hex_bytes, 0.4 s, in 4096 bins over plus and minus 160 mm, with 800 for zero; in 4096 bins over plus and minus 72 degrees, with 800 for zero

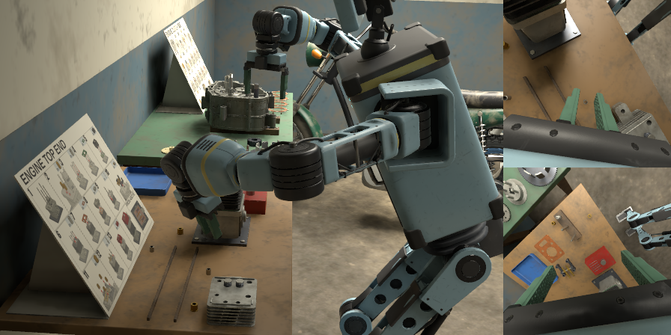R 54 443 2022, -1 100 0, 88 1 -48, 110. L -74 654 1462, 31 91 30, 70 0 -71, 26. Base. Camera 760, 1 32 95, 100 -3 0

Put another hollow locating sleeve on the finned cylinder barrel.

80080080080080080000768D88899583183D79CC41800800800
